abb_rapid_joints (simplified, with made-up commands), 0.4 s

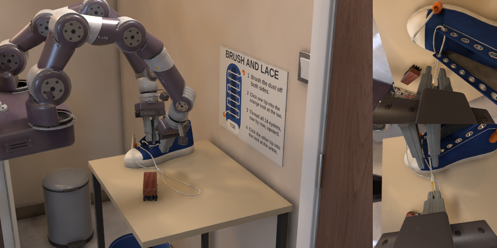R joints 8 25 63 60 41 47 -129, 444 -136 99, -6 49 -87, 100 0 -6, 2. L joints -21 52 11 88 43 36 74, 443 -55 106, -14 -38 -92, 99 -4 -13, 16. Torso joints 789. Base. Camera -353 -1557 782, 50 80 -35, 85 -53 -1
T_ROB_R: MoveAbsJ [8.0,25.0,63.1,60.4,40.5,47.3,-129.3], v10, fine, tool0;
T_ROB_R: g_MoveTo 1.9;
T_ROB_L: MoveAbsJ [-21.1,51.5,11.3,88.4,42.6,36.3,73.6], v10, fine, tool0;
T_ROB_L: g_MoveTo 15.9;
Set_torso [789.1];
Set_base [0.0,0.0,0.0];

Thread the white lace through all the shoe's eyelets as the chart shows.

T_ROB_R: MoveAbsJ [9.5,24.7,61.5,60.8,37.0,49.0,-127.4], v50, fine, tool0;
T_ROB_R: g_MoveTo 0.4;
T_ROB_L: MoveAbsJ [-20.8,54.6,13.2,85.8,49.6,35.7,66.2], v60, fine, tool0;
Set_base [0.1,0.2,0.0];
